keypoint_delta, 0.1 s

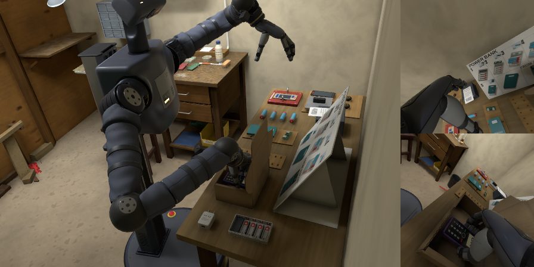R 54 721 829, 6 100 -3, 42 0 91, 45, tips 15 15 124, 21 75 125, 4 75 126, -13 73 121, -28 71 109. L 216 412 1108, 0 100 0, -97 0 25, 96, tips 15 12 123, 21 -106 124, 4 -106 125, -13 -107 122, -28 -104 102. Base. Camera 780, -6 53 84, 99 12 0

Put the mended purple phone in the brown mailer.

R500522500507500513494500486t501519497i500489498m500493498r500498500l500500500 L500500500 B500500500
